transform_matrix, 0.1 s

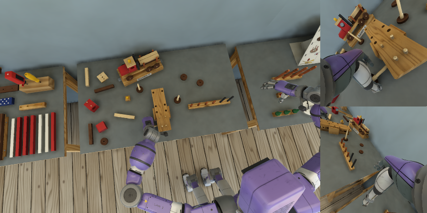R 509 -382 236, 0 0 -100, 88 48 0, 96, tips 15 -12 123, 21 106 124, 4 106 125, -13 107 122. L 544 319 40, -11 15 -98, -99 7 12, 43, tips 15 -7 124, 15 -86 125, 6 -44 74, -10 -40 66. Base. Camera 370 289 1181, 24 -6 -97, -26 -96 0
right matrix: -0.482 0.876 0.003 0.509 0.876 0.482 0.003 -0.382 0.001 0.004 -1.000 0.236; gripper: 0.096; thumb: 0.015 -0.012 0.123; index: 0.021 0.106 0.124; middle: 0.004 0.106 0.125; ring: -0.013 0.107 0.122
left matrix: -0.091 -0.990 -0.109 0.544 -0.986 0.074 0.152 0.319 -0.142 0.121 -0.982 0.040; gripper: 0.043; thumb: 0.015 -0.007 0.124; index: 0.015 -0.086 0.125; middle: 0.006 -0.044 0.074; ring: -0.010 -0.040 0.066
base: 0.000 0.000 0.000

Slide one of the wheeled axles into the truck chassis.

left matrix: -0.074 -0.990 -0.116 0.543 -0.993 0.063 0.098 0.327 -0.089 0.123 -0.988 0.037; gripper: 0.044; thumb: 0.015 -0.006 0.125; index: 0.015 -0.086 0.126
